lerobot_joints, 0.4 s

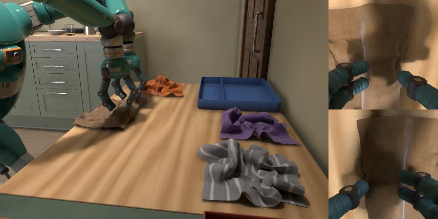R joints 133 45 -112 89 110 -61 -117, 555 -70 53, 5 0 -100, -100 0 -5, 35, tips 0 -27 145, 12 26 146, -12 25 146. L joints 130 43 -106 87 106 -66 -115, 555 53 53, 5 1 -100, 100 0 5, 35, tips 0 27 146, 12 -25 147, -12 -25 147. Torso joints 370. Base. Camera 824 -862 318, -15 93 -32, 99 16 -1
{"right_j1.pos": 133.3, "right_j2.pos": 45.4, "right_j3.pos": -111.9, "right_j4.pos": 89.4, "right_j5.pos": 109.8, "right_j6.pos": -61.5, "right_j7.pos": -116.9, "right_grip.pos": 28, "right_thumb_x.pos": 0.0, "right_thumb_y.pos": -26.8, "right_thumb_z.pos": 145.4, "right_index_x.pos": 11.5, "right_index_y.pos": 25.8, "right_index_z.pos": 146.3, "right_middle_x.pos": -11.5, "right_middle_y.pos": 25.4, "right_middle_z.pos": 146.4, "left_j1.pos": 129.9, "left_j2.pos": 43.4, "left_j3.pos": -105.8, "left_j4.pos": 87.2, "left_j5.pos": 106.2, "left_j6.pos": -66.2, "left_j7.pos": -114.5, "left_grip.pos": 28, "left_thumb_x.pos": 0.0, "left_thumb_y.pos": 26.7, "left_thumb_z.pos": 145.5, "left_index_x.pos": 11.5, "left_index_y.pos": -25.5, "left_index_z.pos": 146.9, "left_middle_x.pos": -11.5, "left_middle_y.pos": -25.4, "left_middle_z.pos": 146.7, "t1.pos": 370.1, "forward.pos": 0.0, "left.pos": 0.0, "turn_left.pos": 0.0}

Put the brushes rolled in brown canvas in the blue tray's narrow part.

{"right_j1.pos": 133.1, "right_j2.pos": 45.2, "right_j3.pos": -111.7, "right_j4.pos": 88.6, "right_j5.pos": 110.6, "right_j6.pos": -62.2, "right_j7.pos": -117.6, "right_grip.pos": 39, "right_thumb_x.pos": 0.0, "right_thumb_y.pos": -33.7, "right_thumb_z.pos": 145.4, "right_index_x.pos": 11.5, "right_index_y.pos": 32.5, "right_index_z.pos": 146.3, "right_middle_x.pos": -11.5, "right_middle_y.pos": 32.3, "right_middle_z.pos": 146.4, "left_j1.pos": 129.5, "left_j2.pos": 43.3, "left_j3.pos": -105.4, "left_j4.pos": 86.3, "left_j5.pos": 107.1, "left_j6.pos": -66.8, "left_j7.pos": -115.5, "left_grip.pos": 38, "left_thumb_x.pos": 0.0, "left_thumb_y.pos": 33.4, "left_thumb_z.pos": 145.5, "left_index_x.pos": 11.5, "left_index_y.pos": -32.2, "left_index_z.pos": 146.9, "left_middle_x.pos": -11.5, "left_middle_y.pos": -32.1, "left_middle_z.pos": 146.7, "t1.pos": 370.1, "forward.pos": -0.1, "left.pos": 0.0, "turn_left.pos": 0.0}
